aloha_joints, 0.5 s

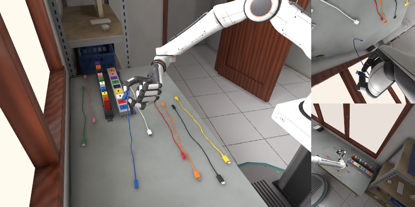R joints 45 55 76 -71 -101 -37, 743 -281 193, 96 27 8, -20 85 -48, 1, tips 24 49 155, 26 80 158, 9 64 89, -14 61 79, -31 60 72. Torso joints 566. Base. Camera 835 368 651, -25 -76 -61, -95 31 0
[0.781, 0.965, 1.334, -1.237, -1.759, -0.640, 0.01, 0.024, 0.049, 0.155, 0.026, 0.080, 0.158, 0.009, 0.064, 0.089, -0.014, 0.061, 0.079, -0.031, 0.060, 0.072, 0.566, 0.000, 0.000, 0.000]

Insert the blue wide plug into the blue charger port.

[0.859, 1.109, 1.196, -1.202, -1.723, -0.342, 0.00, 0.026, 0.065, 0.147, 0.029, 0.065, 0.150, 0.009, 0.064, 0.089, -0.015, 0.061, 0.079, -0.031, 0.059, 0.073, 0.566, 0.000, 0.000, 0.000]
